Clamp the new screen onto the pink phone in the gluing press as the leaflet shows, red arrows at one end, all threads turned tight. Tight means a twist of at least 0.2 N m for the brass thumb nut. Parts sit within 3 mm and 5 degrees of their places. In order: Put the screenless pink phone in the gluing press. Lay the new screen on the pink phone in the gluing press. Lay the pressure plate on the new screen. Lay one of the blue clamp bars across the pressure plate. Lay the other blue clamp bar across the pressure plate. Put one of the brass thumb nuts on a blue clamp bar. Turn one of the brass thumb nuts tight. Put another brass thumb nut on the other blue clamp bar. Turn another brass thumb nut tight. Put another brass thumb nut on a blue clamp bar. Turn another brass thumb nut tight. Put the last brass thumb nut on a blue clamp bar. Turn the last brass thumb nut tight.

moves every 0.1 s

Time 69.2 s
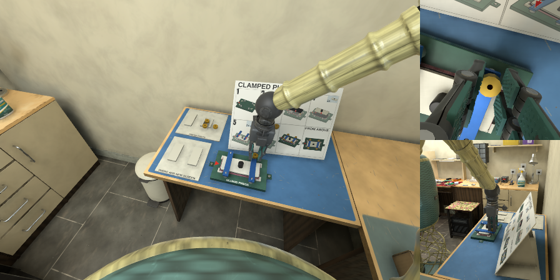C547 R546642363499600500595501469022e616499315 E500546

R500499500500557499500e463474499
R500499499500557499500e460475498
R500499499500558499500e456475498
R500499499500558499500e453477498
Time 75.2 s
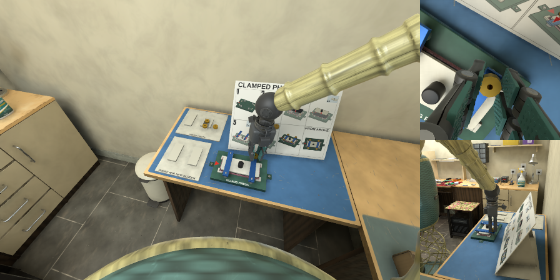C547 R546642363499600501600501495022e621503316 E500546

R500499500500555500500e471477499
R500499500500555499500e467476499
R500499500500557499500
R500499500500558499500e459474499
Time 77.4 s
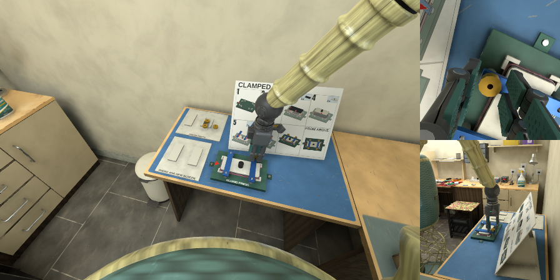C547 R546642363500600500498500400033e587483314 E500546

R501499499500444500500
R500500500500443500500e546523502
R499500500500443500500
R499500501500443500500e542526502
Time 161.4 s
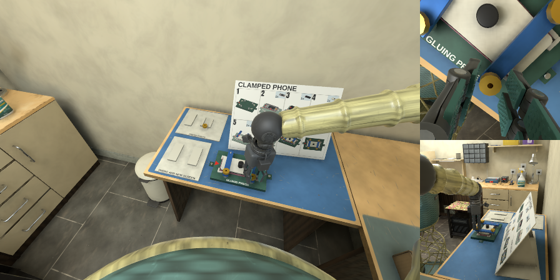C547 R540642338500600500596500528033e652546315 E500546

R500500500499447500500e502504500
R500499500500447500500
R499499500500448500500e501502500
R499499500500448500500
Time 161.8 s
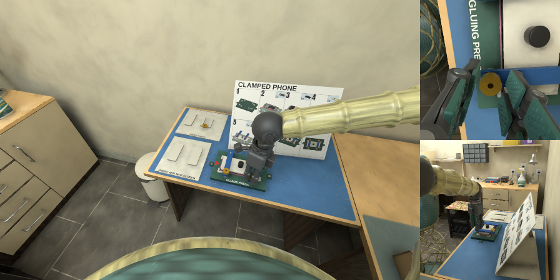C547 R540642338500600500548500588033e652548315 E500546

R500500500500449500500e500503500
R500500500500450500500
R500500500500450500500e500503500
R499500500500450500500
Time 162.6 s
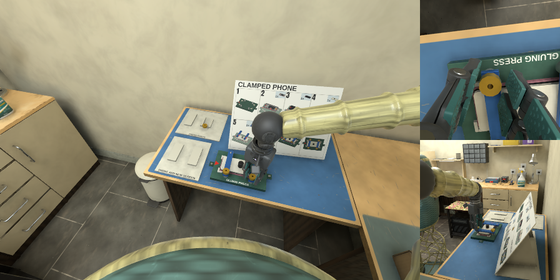C547 R540642338500600501415500553033e652549315 E500546

R500500500500450500500e502502499
R499499500500450500500
R499500499500450500500e501503500
R499500500500450500500
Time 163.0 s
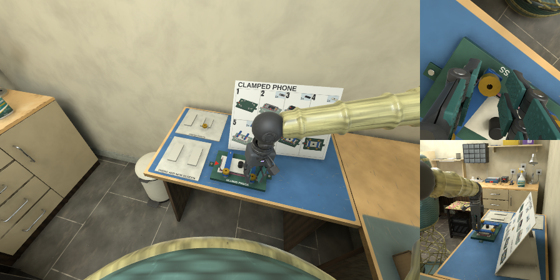C547 R540642338499600501402500481033e653550315 E500546

R500500500499450500500e501503500
R500499500500450500500
R500500500500450500500e501503500
R500500500500460500500
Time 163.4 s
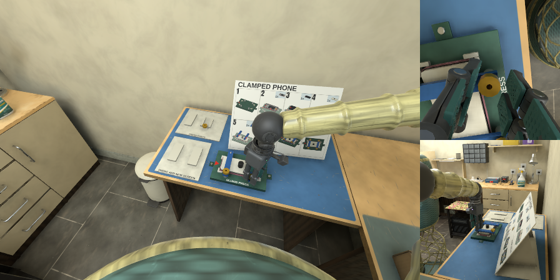C547 R540642338499600500441500419033e653551315 E500546

R500500500500480500500
R499500500500506500484
R499499500500531500500e500500500
R500499500500546500500
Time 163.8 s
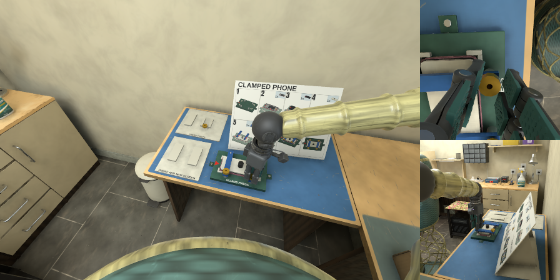C547 R540642338499600500438500421023e653550315 E500546

R500500499500550500500e499500500
R500500499500551499500
R500500499500551500500e499499500
R500500499500551500490e500501500
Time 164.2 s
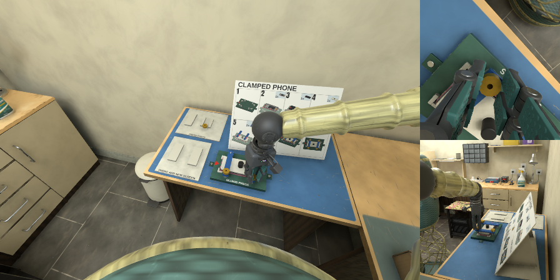C547 R540642338500600500401500485023e653550315 E500546

R500500499500550500500
R500500499500550500500e499498500
R500500499500550500500
R500500499500550500500e500500500
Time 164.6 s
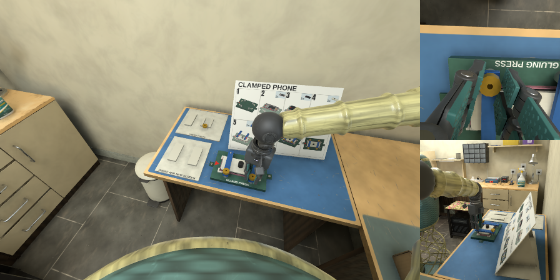C547 R540642338500600501417499556022e652549315 E500546

R500500499500551500500
R500500499500550500500e498500501
R500500499500550500500
R500500499500550500500e500499500
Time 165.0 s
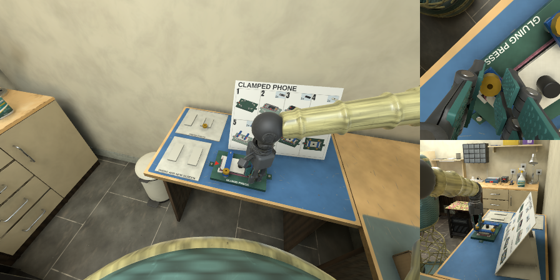C547 R540642338500600501479499598022e652548315 E500546

R500500499500550500500
R500500499500550500500e500499500
R500500499500551500500
R500500499500552500500e498501501
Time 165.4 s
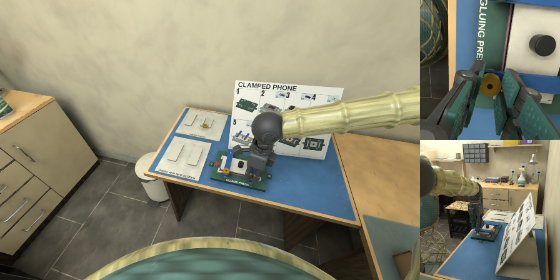C547 R540642338500600501551499586022e652547315 E500546

R500500499500553500500
R500500499500553500500e499499500
R500500499499553500500
R500500499499553500500e500499500
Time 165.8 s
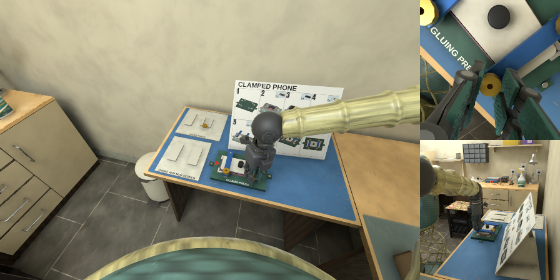C547 R540642338500600500597500524022e652547315 E500546

R500500499500553500500
R500500499500553499500e499499501
R500500499499486500500
hold
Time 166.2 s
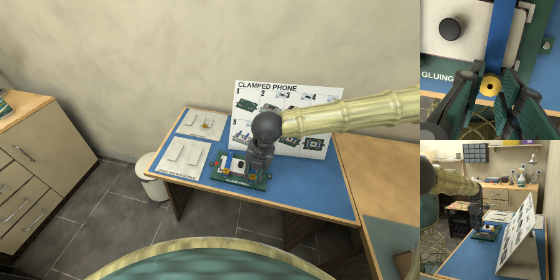C547 R540642338500600500597500474023e651546315 E500546

R500500499500473500500
hold
hold
R500500499500507500500e500502500
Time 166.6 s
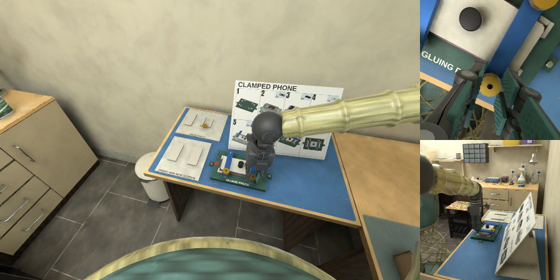C547 R540642338500600500600500496022e651546315 E500546

R500500499500515500500
R500500499500517500500
R500500499500515499500
R500500499500510499500e500500501
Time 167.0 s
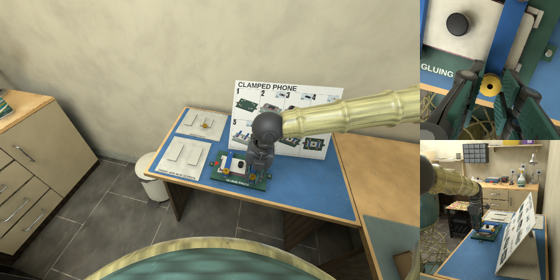C547 R540642338500600500597500475023e651546315 E500546

hold
hold
R500500500500500500500
hold
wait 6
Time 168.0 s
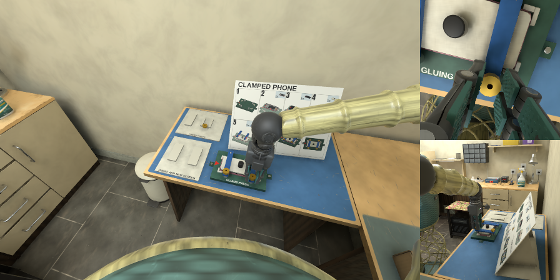C547 R540642338500600500596500472022e651546315 E500546

R500500500500500500510
hold
hold
hold
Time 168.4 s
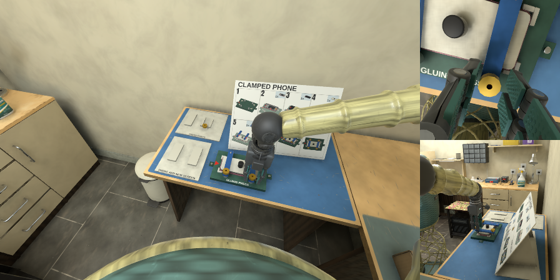C547 R540642338500600500596500472032e651546315 E500546

hold
R499496500
R499491500
R493486508499498500500
R482483520499494500500
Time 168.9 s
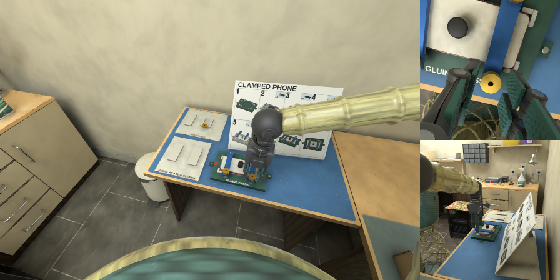C547 R539639339500600500596500473033e650544316 E500546

R470486534500489500500e470490527
R462492543500485500500e462495535
R460498548500483500500e456499538
R459500550500483500500e457501536
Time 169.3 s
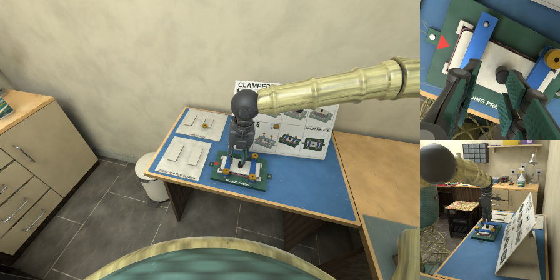C547 R524635356500600499600499493033e635541329 E500546

R460500551501483500500e457504533
R462501553501483501500e459506529
R466501555501483501500e462509526
R469500557501483500500e463510524
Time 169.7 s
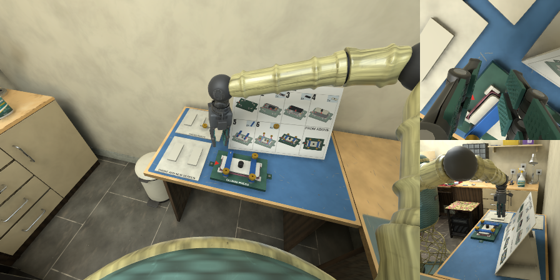C547 R506635381500600499598500521033e612545344 E500546

R473500559501483500500e464512522
R477501560501483501500e464513520
R482503559501483501500e467516518
R484504557501484500500e467516516
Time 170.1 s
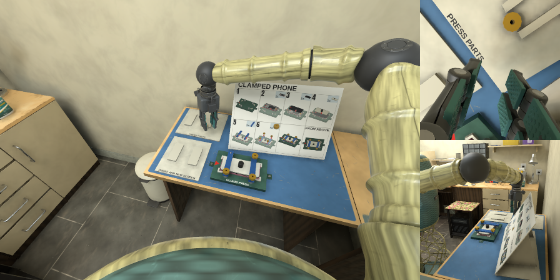C547 R496635407500600498589501545033e596551352 E500546

R487510547501488500500e470516514
R491516532502492500500e480516510
R497514517502495500500
R500507506
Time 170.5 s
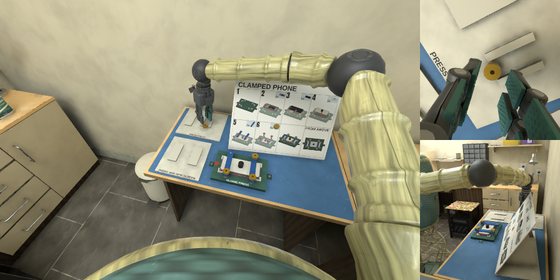C547 R492640418500600499584500555033e590556355 E500546

hold
hold
R501501500
R500509500
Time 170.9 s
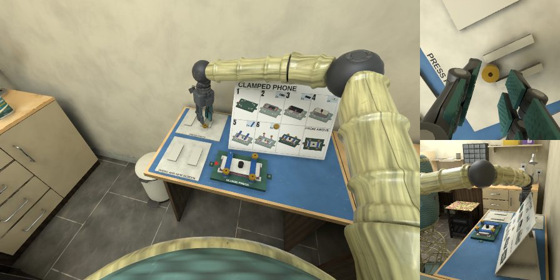C547 R492641419500600500584500555033e591556355 E500546

R500517500
R499519500
R500516500
R500511499e501508501
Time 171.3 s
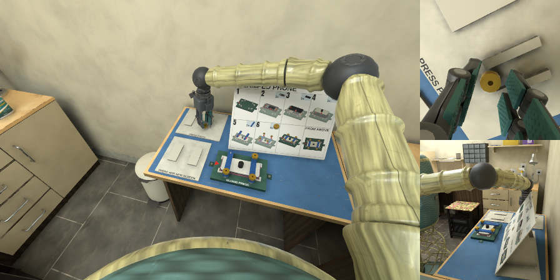C547 R492648419500600500584500555033e589559356 E500546

R500507499
R500504500
R500501500500500500484
hold
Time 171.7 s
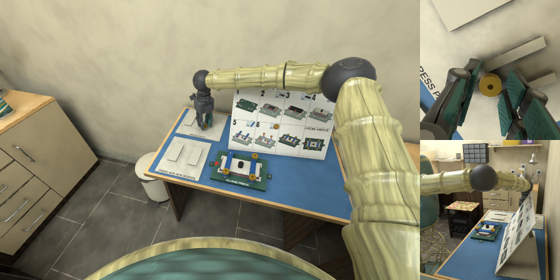C547 R492650419500600500584500555031e590561356 E500546

R500499500
hold
hold
hold
R500500500500500500490
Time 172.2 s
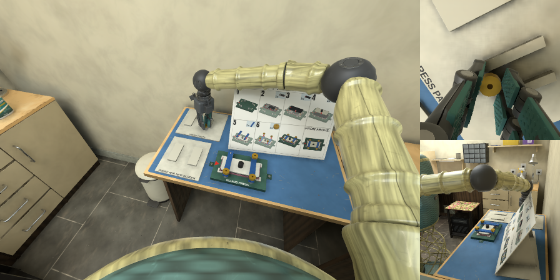C547 R492650419500600500584500555023e590561356 E500546

R500498500
R499490500
R500479498500499500500
R502468491500496500500e510484494
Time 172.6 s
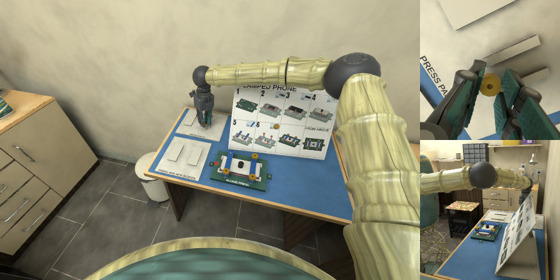C547 R492644418500600500583500556022e590558356 E500546

R505464481500491500500e516483492
R509470465500482500500e526483488
R513482449499473500500e533486485
R516491442499464500500e537493484
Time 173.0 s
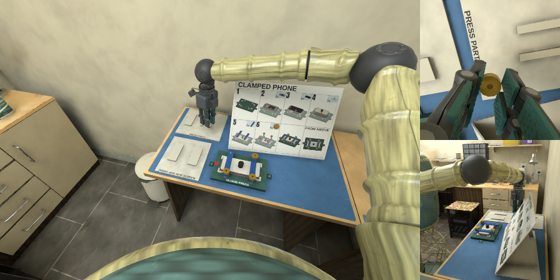C547 R498633398500600501555499583022e605550349 E500546

R517497442499457500500e536498484
R517500452499452500500e531503486
R516501463498449499500e525506489
R514501475498448499500e521507491
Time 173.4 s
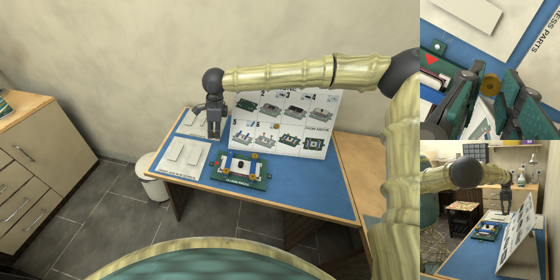C547 R504633382500600501494499600022e615551345 E500546

R512501482499447500500e518507492
R512500487499447500500e516508493
R512500490500448500500e515508493
R512500491500448500500e514507493
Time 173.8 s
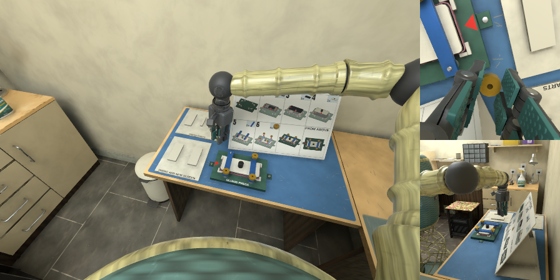C547 R510633377499600500425499566022e622554341 E500546

R512500492500448500500e513507493
R512500492499448499500e514506493
R512500491499448499500e513506493
R512499491500447500500e513506492
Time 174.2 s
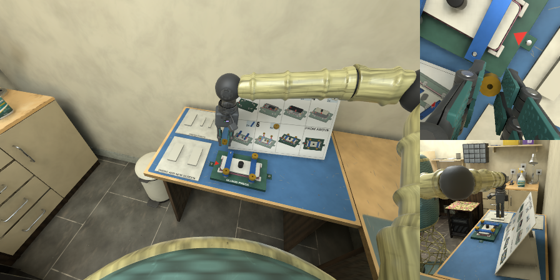C547 R515633374500600500400500494022e628557338 E500546

R511500491500448500500e513506492
R511501492499449500500e512507493
R511503492499451500500e511507493
R509509493500460500500e510507494
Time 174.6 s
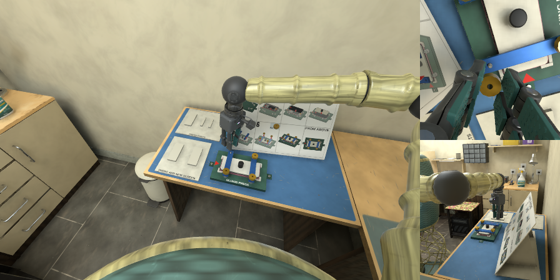C547 R521635370500600500434500425022e635560335 E500546

R507513495500470500500e508510496
R503514497500483500500e503508499
R500511499500494500500
R499506500
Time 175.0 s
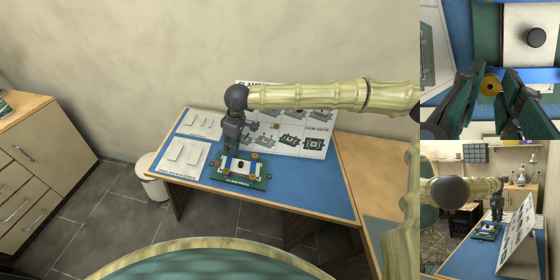C547 R522639369500600500447500415022e635563334 E500546

hold
hold
R500499499
hold
R500500499
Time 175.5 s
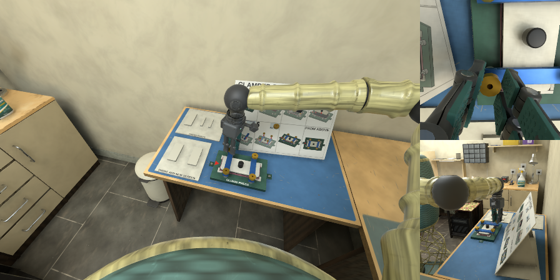C547 R522639369500600500447500415022e635563334 E500546

R500502500
R500503500
R500504500500503500500
R500503499500520500500e500501500
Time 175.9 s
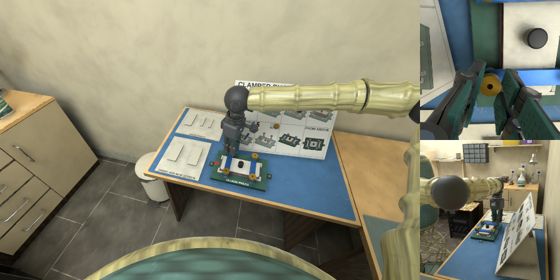C547 R522641369500600500445500416022e635563334 E500546

R500501500500539500500e500500500
R500500500500549500500e500499500
R500500500500551500500
R500500500500550500500e499497500
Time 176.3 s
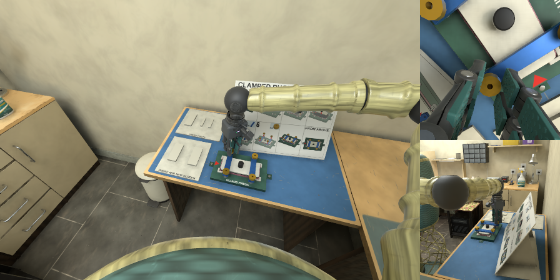C547 R522641369499600500405499468022e635562334 E500546

R500500500500550499500e499501501
R500500500500551500500
R500500499500550500500e498495500
R500500499500550499500e500498500
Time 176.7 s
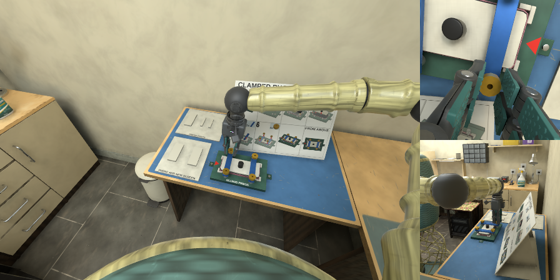C547 R522641369499600500409499541022e635562334 E500546

R500500499500550499500
R500500499500550500500e499497500
R500500499500550499500e498498501
R500500499500550499500
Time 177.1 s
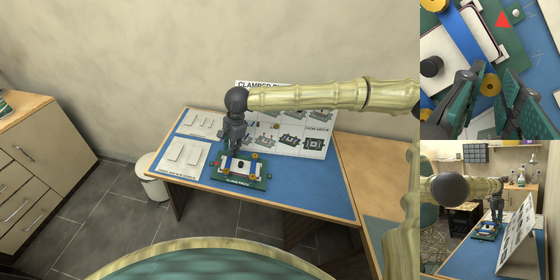C547 R522641369500600500461500592022e635560334 E500546

R500500499500551500500e499497500
R500500499500552500500e500499500
R500500499500552500500e500499500
R500500499500552500500
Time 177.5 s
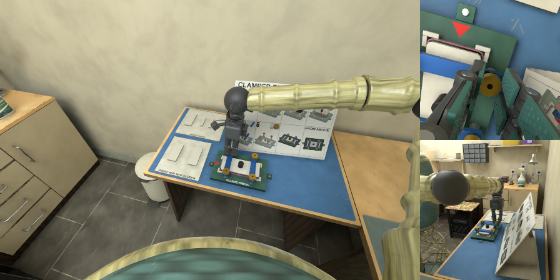C547 R522641369500600500536500593022e634559334 E500546

R500500499500552500500e498495500
R500500499500553499500e498498501
R500500499500553500500
R500500499500553500500e499497500
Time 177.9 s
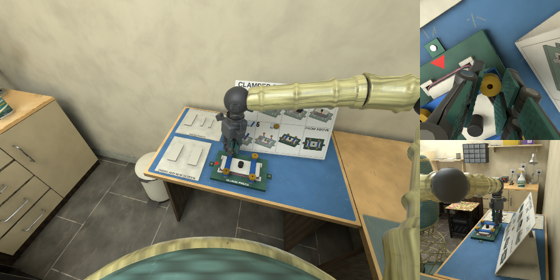C547 R522641369500600500591500540022e634557334 E500546

R500500499500552500500
R500500499500552500500e499498500
R500500499500553500500
R500500499500553500500e499497500
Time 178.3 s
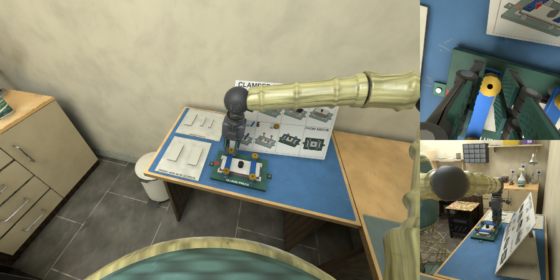C547 R522641369500600500593500464022e634555334 E500546

R500500499499552500500e499498500
R500500499499552500500e499497500
R500500499500553500500e498495500
R500500499500551500500e498496500
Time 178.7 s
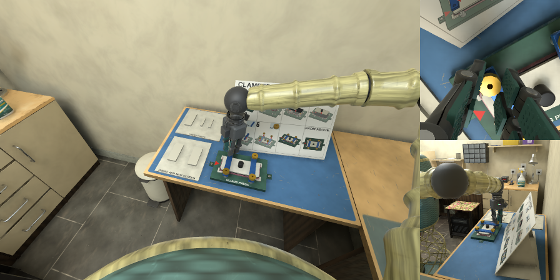C547 R522641369500600500540500409022e633554334 E500546

R500500499500535500500
R500500499500514500500
hold
hold
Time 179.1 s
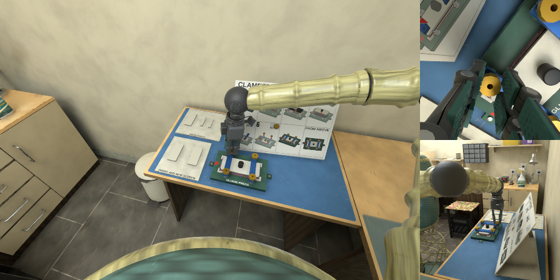C547 R522641369499600500510500401022e633553334 E500546

R500500499500478500511e499505501
R500500499500456500500
R500500499500447500500e501504500
R500499500500447500500e502506500
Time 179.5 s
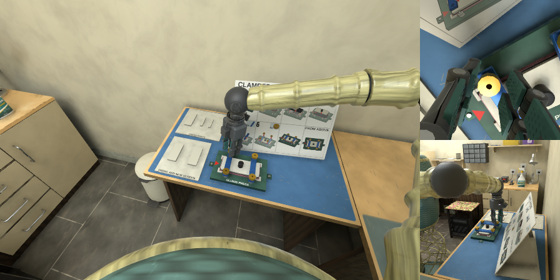C547 R522641369499600500558500418033e633554334 E500546

R500500500500447499500e501507501
R500500500500448499500
R499500500499448500500e500504501
R499500500499447500500e501507501
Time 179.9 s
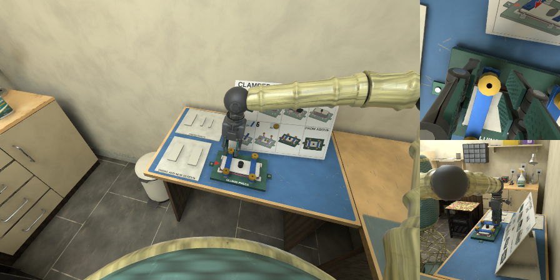C547 R522641369500600500599500483033e634556335 E500546

R500501500500448500500
R500500500500447500500e501503500
R499499500500448500500e502506500
R500500500500448500500
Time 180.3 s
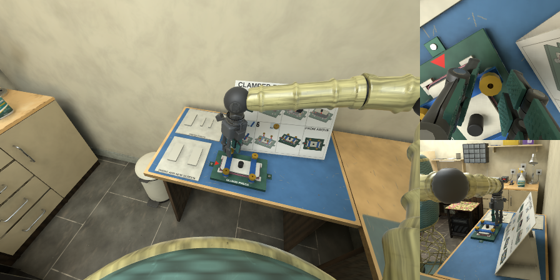C547 R522641369500600500582500558033e634558335 E500546

R500500500500448500500e500501500
R499499500500447500500e502506500
R499500500500447500500
R500500500500447500500e500502500
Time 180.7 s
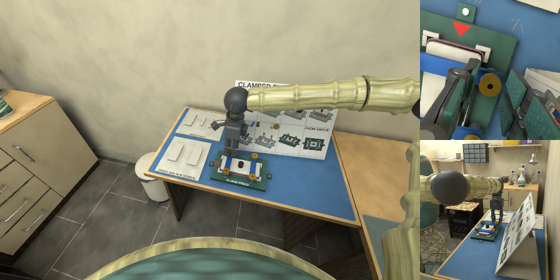C547 R522642369500600500517500599033e634560335 E500546

R500500499500448500500e500504500
R499500499500448500500e501505500
R500500500500449500500
R500499500499450500500e501503500
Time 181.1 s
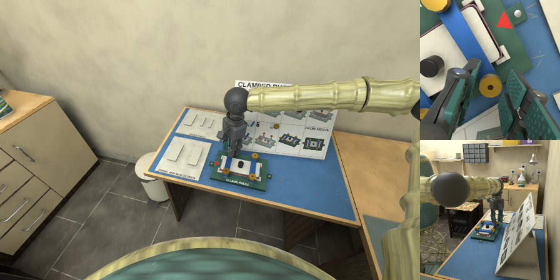C547 R522641369500600500443500582033e635560334 E500546

R500499500500450500500
R500500500500449500500e501504500
R499500500500449500500
R499500500500450500500e501504500
